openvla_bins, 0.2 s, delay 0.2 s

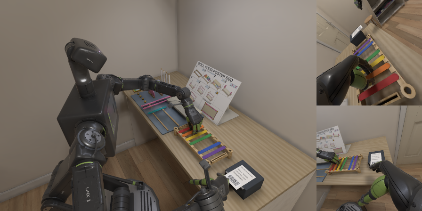R 179 276 736, -28 17 95, 95 -7 29, 96, tips 15 -12 123, 21 106 124, 4 106 125, -13 107 122, -28 104 102. L 202 145 1138, 13 80 58, -46 -47 75, 15, tips 15 -32 125, 24 -62 126, 6 -62 126, -10 -41 63, -22 -39 57. Base. Camera 839, -7 -82 -57

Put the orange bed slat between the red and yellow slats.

128 128 128 128 128 128 255 128 128 128 128 128 128 128 128 128 128 128 128 128 128 128 128 129 130 125 125 133 1 128 128 128 128 128 128 128 128 128 128 128 128 128 128 128 128 128 128
